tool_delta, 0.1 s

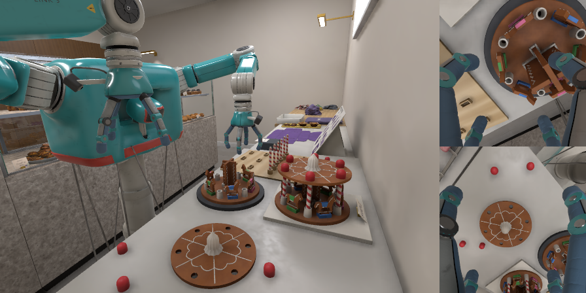R -168 88 412, 0 100 0, 46 0 89, 126, tips 0 -73 123, 72 0 123, 0 72 123, -72 0 123. L 72 209 739, -2 100 2, -31 1 -95, 97, tips 0 56 123, 54 0 123, 0 -54 123, -53 0 123. Base. Camera 1224, -1 27 96, 100 5 0

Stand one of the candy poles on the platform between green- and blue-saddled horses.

R500500500 L528452490500501478485t500494500i489500500m500511500r512500500 B500500500
